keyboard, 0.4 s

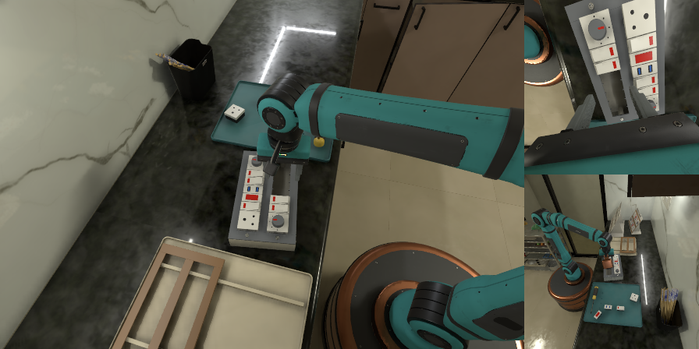R 34 579 401, 0 100 0, -99 0 12, 62. Base. Camera 692, -2 82 57, 100 3 0

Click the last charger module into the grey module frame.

> d15 w111 e3
